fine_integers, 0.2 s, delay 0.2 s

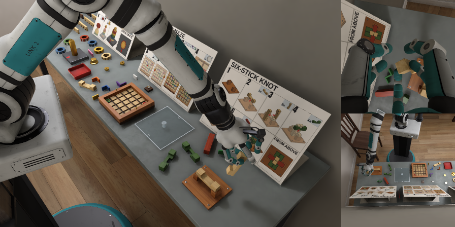R 657 -249 179, 46 -31 -83, -76 35 -55, 45, tips 0 -30 147, 29 -9 146, 18 24 146, -18 25 147, -29 -9 146. Base. Camera 210 -630 862, 31 66 -69, 91 -42 0
65723,-24885,17913,-14755,23778,-7700,4483,0,-3018,14673,2883,-898,14638,1787,2438,14607,-1827,2484,14697,-2915,-927,14645,0,0,0

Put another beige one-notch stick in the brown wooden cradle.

64452,-23424,17884,-16622,21549,-6794,4094,0,-3007,14603,2910,-899,14648,1385,2334,14585,-1404,2411,14614,-2910,-920,14650,-4,-5,0
